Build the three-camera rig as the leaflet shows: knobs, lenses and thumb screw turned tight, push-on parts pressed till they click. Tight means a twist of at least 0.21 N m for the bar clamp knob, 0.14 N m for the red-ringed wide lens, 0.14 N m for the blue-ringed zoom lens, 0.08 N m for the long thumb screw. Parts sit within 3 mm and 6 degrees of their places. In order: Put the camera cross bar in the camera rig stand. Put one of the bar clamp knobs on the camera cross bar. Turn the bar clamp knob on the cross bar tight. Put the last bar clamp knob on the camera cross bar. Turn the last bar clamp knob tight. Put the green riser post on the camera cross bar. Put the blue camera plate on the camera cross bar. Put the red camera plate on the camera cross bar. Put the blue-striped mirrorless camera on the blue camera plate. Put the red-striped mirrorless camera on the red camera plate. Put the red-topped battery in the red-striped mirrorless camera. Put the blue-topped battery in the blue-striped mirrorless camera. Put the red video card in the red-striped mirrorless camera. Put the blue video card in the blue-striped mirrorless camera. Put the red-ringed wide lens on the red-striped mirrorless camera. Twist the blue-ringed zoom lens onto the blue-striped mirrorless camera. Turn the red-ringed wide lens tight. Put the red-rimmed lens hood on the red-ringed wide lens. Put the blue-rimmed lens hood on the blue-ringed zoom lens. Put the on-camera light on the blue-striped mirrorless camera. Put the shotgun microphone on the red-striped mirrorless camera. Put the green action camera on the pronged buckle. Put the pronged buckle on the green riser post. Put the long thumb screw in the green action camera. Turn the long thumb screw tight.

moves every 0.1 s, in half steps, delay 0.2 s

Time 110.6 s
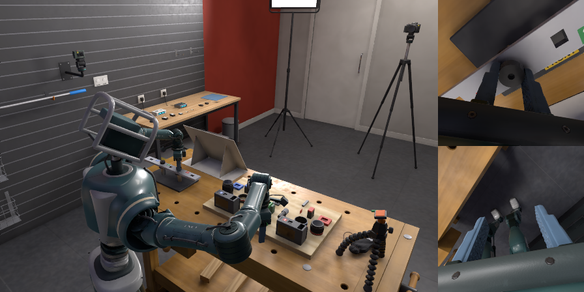C524 R532693476500600500523500403064e506639407 L437724662500600500502500600030e376652622

L498500502500620500500
L498500502500624500500
L498500502500622500500
L498500502500622500500
L497500504500622500500e502498500
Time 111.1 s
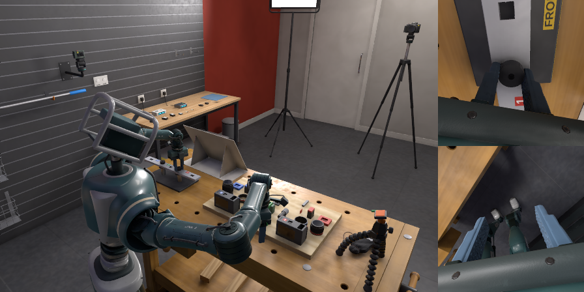C524 R532693476500600500523500403064e506640407 L436724661500600500587501548030e375653622

L499500504500624500500
L499500504502622500500
L499500504502622500500
L499500504502624498500
L501500504500622498500e500498500
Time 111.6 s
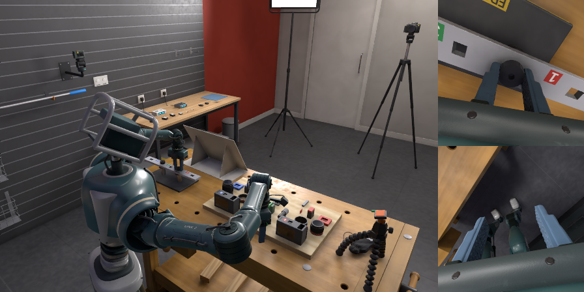C524 R532693476500600500523500403064e506640407 L436724661499600500583501444030e375653622

L501500504500622500500
L501500504500622500500
L501500504500622500500
L501500504500620498500
L504500503500622498500e500500500
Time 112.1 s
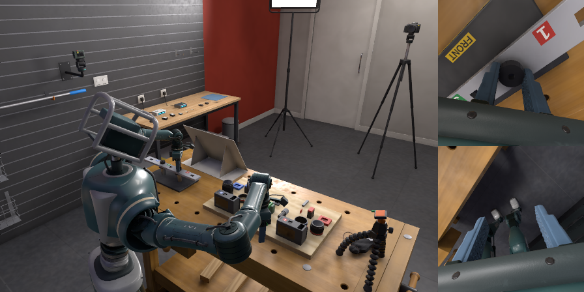C524 R532693476500600500523500403064e506639407 L436724662499600500487500401030e375654622

L504500503500622500500
L504500503502626500500
L502500502502624500500
L502500502500612500504
L502500500500594498504e500496500
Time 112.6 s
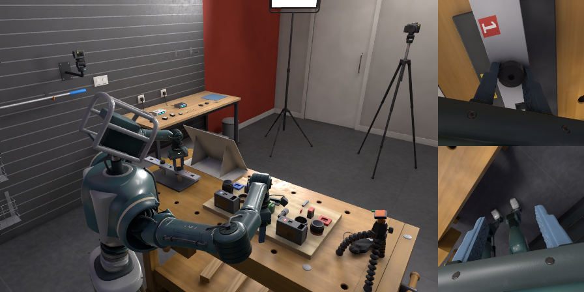C524 R532693476500600500523500403064e506639407 L436724662499600501403499475031e375655622

L502500500500558498504
L500500498500524500504
hold
hold
hold
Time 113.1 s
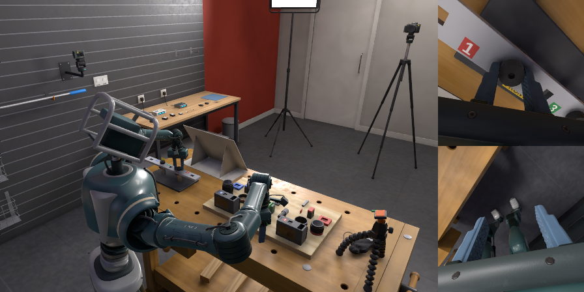C524 R532693477500600500523500403064e506640407 L436724662500600501402500519031e375654622

hold
L500500498500528500500
L500500498500548500500
L500500500500540500500
hold
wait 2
